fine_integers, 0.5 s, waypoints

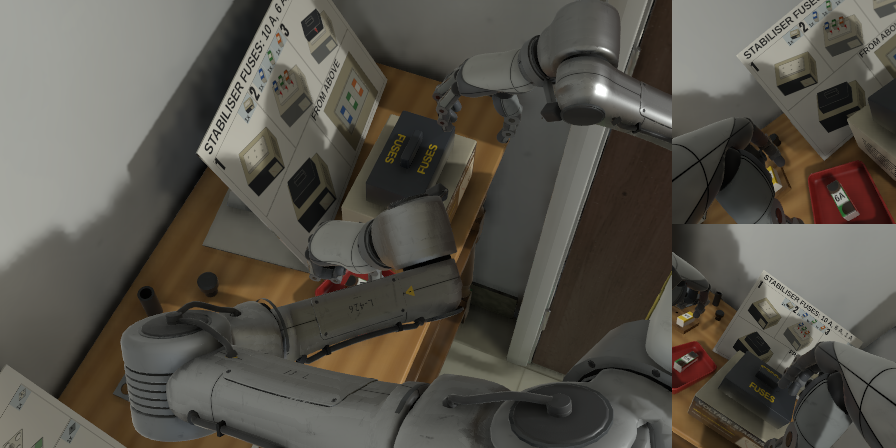R 512 -211 1038, 2 2 -100, 93 36 3, 61, tips 12 12 134, 25 89 135, 6 90 135, -12 90 131. L 521 47 942, 1 -1 -100, -93 -36 0, 43, tips 12 -10 134, 16 -91 136, 7 -47 80, -11 -44 71. Camera 60 445 2019, 41 -35 -84, -70 -71 -5
51237,-21069,103787,17692,25842,407,6108,1229,1219,13398,2472,8937,13530,637,8957,13506,-1160,8982,13141,52059,4739,94249,25906,-17742,116,4279,1193,-989,13375,1648,-9118,13558,704,-4658,8014,-1086,-4363,7103

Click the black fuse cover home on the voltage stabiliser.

done
